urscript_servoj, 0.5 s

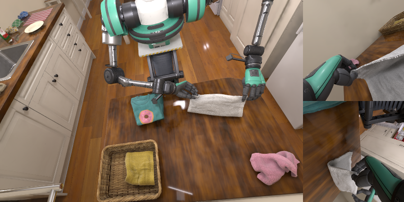R joints 41 19 -54 99 76 -69 -140, 414 130 873, 46 74 -49, -87 27 -41, 0, tips 11 48 121, 20 54 125, 3 58 126, -13 49 122, -28 51 109. L joints -10 110 -26 117 109 23 -15, 476 362 894, 45 -14 -88, -84 26 -47, 0, tips 19 -46 122, 25 -58 126, 4 -50 122, -13 -50 122, -28 -52 110. Torso joints 263. Base. Camera 853 16 1556, -56 -13 -82, 7 98 -20
servoj([0.7221, 0.3255, -0.9390, 1.7345, 1.3263, -1.2016, -2.4414]) # right
rq_move(255) # right
set_thumb([0.011, 0.048, 0.121]) # right
set_index([0.020, 0.054, 0.125]) # right
set_middle([0.003, 0.058, 0.126]) # right
set_ring([-0.013, 0.049, 0.122]) # right
set_little([-0.028, 0.051, 0.109]) # right
servoj([-0.1816, 1.9125, -0.4609, 2.0439, 1.9097, 0.4006, -0.2623]) # left
rq_move(255) # left
set_thumb([0.019, -0.046, 0.122]) # left
set_index([0.025, -0.058, 0.126]) # left
set_middle([0.004, -0.050, 0.122]) # left
set_ring([-0.013, -0.050, 0.122]) # left
set_little([-0.028, -0.052, 0.110]) # left
set_torso([0.263])
set_base([0.000, 0.000, 0.0000])

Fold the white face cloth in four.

servoj([0.6636, 0.3772, -1.0199, 1.8685, 1.1263, -1.1002, -2.4542]) # right
set_thumb([0.020, 0.073, 0.106]) # right
set_index([0.019, 0.036, 0.116]) # right
set_middle([0.005, 0.045, 0.120]) # right
set_ring([-0.013, 0.050, 0.122]) # right
set_little([-0.027, 0.051, 0.109]) # right
servoj([-0.1655, 1.8625, -0.6230, 2.0369, 1.7255, 0.6188, -0.1865]) # left
set_thumb([0.020, -0.073, 0.106]) # left
set_index([0.020, -0.037, 0.116]) # left
set_middle([0.005, -0.046, 0.120]) # left
set_ring([-0.013, -0.051, 0.122]) # left
